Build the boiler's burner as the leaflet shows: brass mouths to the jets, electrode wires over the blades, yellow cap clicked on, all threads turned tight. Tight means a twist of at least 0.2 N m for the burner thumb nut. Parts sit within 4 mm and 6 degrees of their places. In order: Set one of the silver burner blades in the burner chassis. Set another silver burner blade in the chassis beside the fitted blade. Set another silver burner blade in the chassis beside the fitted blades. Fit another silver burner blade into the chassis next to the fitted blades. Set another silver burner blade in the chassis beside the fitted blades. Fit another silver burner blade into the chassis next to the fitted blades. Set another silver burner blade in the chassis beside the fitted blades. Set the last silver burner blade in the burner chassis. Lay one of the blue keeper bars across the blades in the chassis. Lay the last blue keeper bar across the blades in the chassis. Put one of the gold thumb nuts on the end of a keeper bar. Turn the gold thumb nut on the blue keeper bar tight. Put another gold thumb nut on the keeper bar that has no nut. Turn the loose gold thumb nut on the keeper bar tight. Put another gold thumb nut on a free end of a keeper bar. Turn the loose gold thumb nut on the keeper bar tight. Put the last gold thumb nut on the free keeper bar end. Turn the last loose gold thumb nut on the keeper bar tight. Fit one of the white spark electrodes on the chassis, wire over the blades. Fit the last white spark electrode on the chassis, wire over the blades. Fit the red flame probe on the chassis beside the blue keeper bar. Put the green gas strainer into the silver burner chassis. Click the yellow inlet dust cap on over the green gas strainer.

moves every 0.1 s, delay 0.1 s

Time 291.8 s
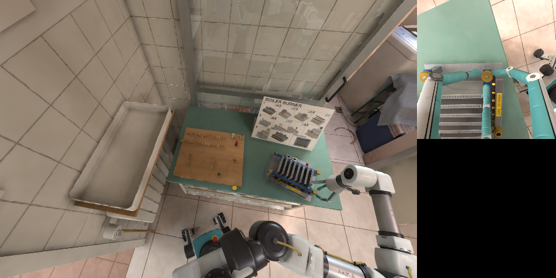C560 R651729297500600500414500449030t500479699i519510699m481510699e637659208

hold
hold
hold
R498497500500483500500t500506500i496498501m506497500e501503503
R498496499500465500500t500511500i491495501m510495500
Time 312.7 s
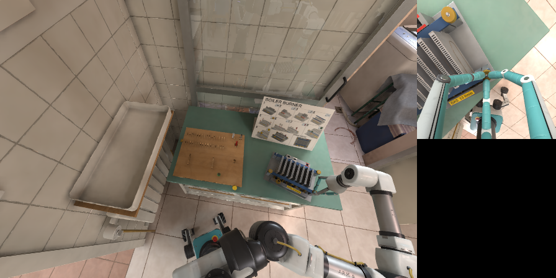C560 R651728296500600500513500401008t500490700i509505699m491505700e637659208

R499499500500430500500e501501502
R499499499500438500500
R499499500500449500500e501502503
R499503499500468501500
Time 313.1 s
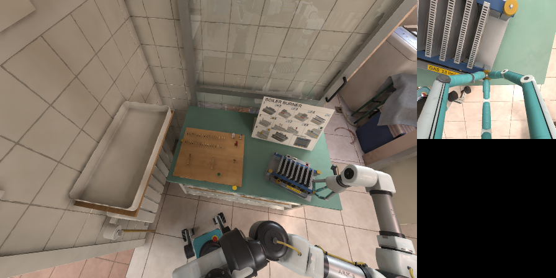C560 R651728297500600500581500442008t500490700i509505699m491505700e637658208

R499505500500486501500
R499505500500509500500
R499504500500528500500e501503503
R500504500500546500500e501504503
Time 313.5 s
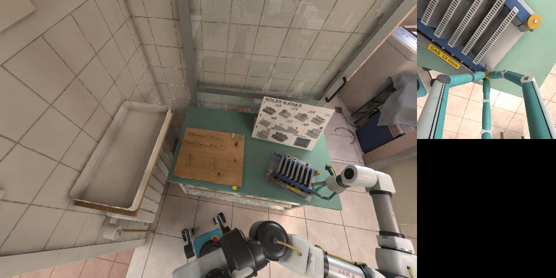C560 R651729297500600500593500464008t500490699i509505699m491505699e638658208

R500504500500559500500i499500501e501506503
R500504500500567500500e500507501
R499504500500570500500i499501501m499499501e500507501
R499504499500571500500e500505501
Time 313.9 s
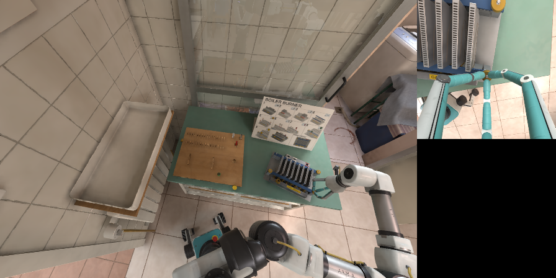C560 R651729297500600500555500417008t500489700i509504699m492506699e638659209

R499504499500571500500m498499501e500505501
R499505499500571500500e500505501
R499505500500571500500i499502501m498499501e500506501
R499505500500570500500e501505504
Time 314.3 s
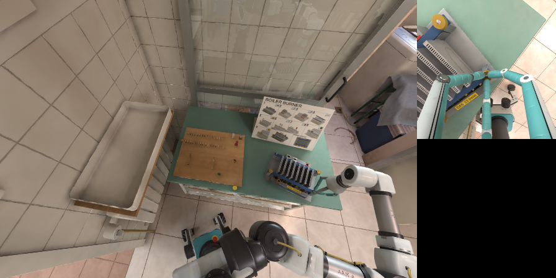C560 R651729297500600500476500403008t500489700i510504699m492505699e638660208

R499505500500570500500m497499501e501506504
R499505500500571500500i498503501e501505504
R499505500500571500500e500508502
R499505500500571500500i498504502m497499502e500507501
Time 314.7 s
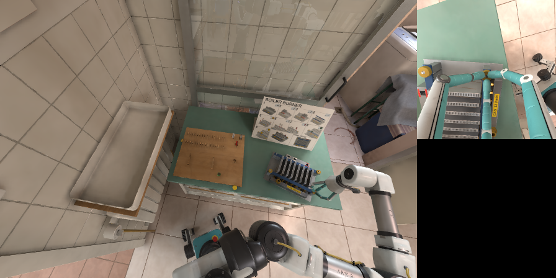C560 R651729297500600500413500451008t500489700i509504699m492505699e638661208

R499505500500571500500e500508502
R499505500500571500500t500502499e500508501
R499505500500571500500e500509502
R499505500500571500500i499506502m496499502e500509502
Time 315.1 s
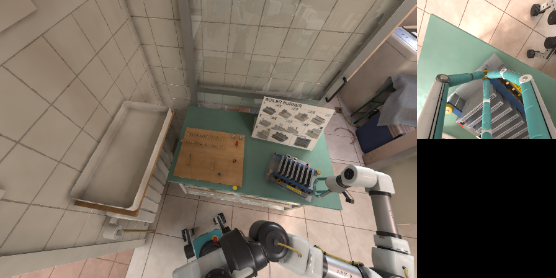C560 R652729297500600500405500531008t500488700i509502699m492505699e638663208

R500505500500569500500t500503499i500507502m495498502e500508502
R500505500500561500500i500508502m494497502e500507502
R500505501500551500500t500504499i500510502e500506502
R500505500500533500500i501510502m492496502
